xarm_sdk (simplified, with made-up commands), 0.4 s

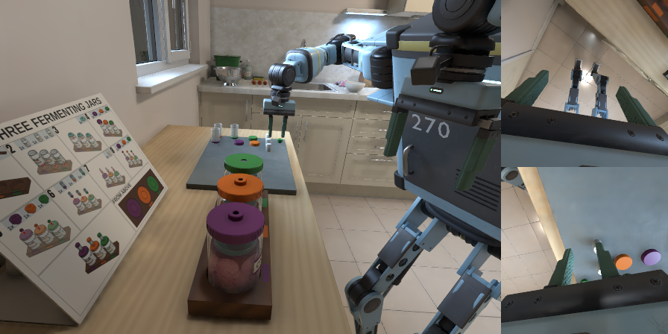R 257 -504 97, 1 1 -100, 92 -39 0, 36. L 336 107 245, 0 0 -100, 0 -100 0, 110. Base. Camera 725 355 396, -36 -84 -41, -93 37 5
right.set_servo_cartesian([257.3, -504.2, 96.6, 179.8, -0.6, 66.8])
right.set_gripper_position(278)
left.set_servo_cartesian([336.0, 106.7, 244.9, 179.8, -0.2, -0.2])
left.set_gripper_position(850)
base.move(0.0, 0.0, 0.0)

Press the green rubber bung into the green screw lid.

right.set_servo_cartesian([202.6, -581.4, 73.8, 179.8, -0.4, 66.7])
left.set_servo_cartesian([336.1, 106.7, 244.2, 179.8, -0.2, -0.2])
